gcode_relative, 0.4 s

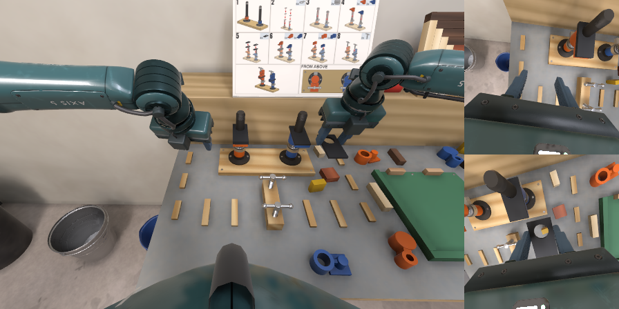R 495 -254 184, 25 0 -97, -1 -100 0, 45. L 471 89 191, 45 -7 -89, -15 -99 0, 56. Base. Head 0 44. Camera 112 0 501, 72 0 -69, 0 -100 0

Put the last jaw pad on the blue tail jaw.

T1 G91 G1 X58.4 Y27.9 Z38.2 A0.0 B0.0 C0.0 S37.0
T2 G91 G1 X-35.4 Y81.7 Z-3.7 A-0.2 B-1.5 C-5.7 S55.9
